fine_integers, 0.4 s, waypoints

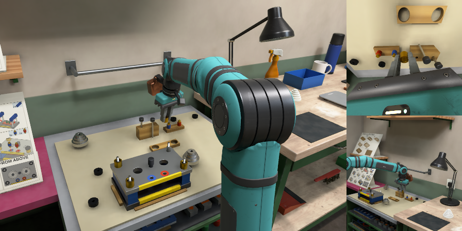R 641 -402 96, 19 -2 -98, 12 99 0, 21. Camera 8 333 601, 56 -69 -45, -77 -64 4
64130,-40216,9576,1845,29437,-186,2129

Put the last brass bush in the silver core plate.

51160,-29955,14995,-5473,29035,-340,0
